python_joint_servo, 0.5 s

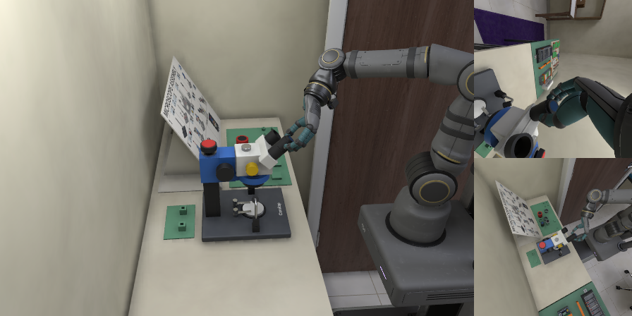R joints 14 -17 -19 118 52 75 -154, 399 -54 1074, 72 3 -70, -4 100 -1, 28, tips 13 19 105, 21 60 105, 6 61 105. Torso joints 463. Base. Camera 559 764 1597, -4 -82 -57, -100 6 -2
arm.servo_j([0.246, -0.290, -0.334, 2.051, 0.907, 1.314, -2.691])
arm.gripper.move(0.028)
arm.move_thumb(0.013, 0.019, 0.105)
arm.move_index(0.021, 0.060, 0.105)
arm.move_middle(0.006, 0.061, 0.105)
torso.move(0.463)
base.move(0.000, 0.000, 0.000)

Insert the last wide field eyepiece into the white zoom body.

arm.servo_j([0.313, -0.390, -0.383, 1.989, 0.832, 1.477, -2.467])
arm.gripper.move(0.043)
arm.move_thumb(0.012, 0.012, 0.105)
arm.move_index(0.021, 0.067, 0.105)
arm.move_middle(0.006, 0.067, 0.105)
